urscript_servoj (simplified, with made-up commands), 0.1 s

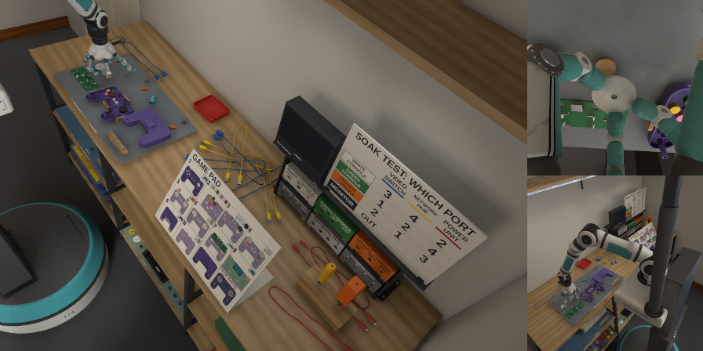R joints -24 60 87 0 32 164, 589 235 862, 1 0 -100, -76 -65 0, 37, tips 0 -27 133, 102 -33 138, 15 21 133, -15 22 133, -104 -34 137. Torso joints 829. Base. Camera 40 -1109 1983, 51 37 -78, 73 -66 17
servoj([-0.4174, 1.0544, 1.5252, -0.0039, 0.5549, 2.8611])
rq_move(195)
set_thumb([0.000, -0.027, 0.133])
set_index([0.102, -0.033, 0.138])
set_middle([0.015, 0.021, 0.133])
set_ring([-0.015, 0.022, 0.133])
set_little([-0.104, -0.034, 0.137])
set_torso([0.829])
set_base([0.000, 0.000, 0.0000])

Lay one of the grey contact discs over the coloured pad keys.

servoj([-0.3643, 0.9880, 1.6468, -0.0044, 0.5045, 2.8088])
rq_move(220)
set_thumb([0.000, -0.024, 0.131])
set_middle([0.014, 0.019, 0.132])
set_ring([-0.015, 0.020, 0.132])
set_little([-0.103, -0.034, 0.138])
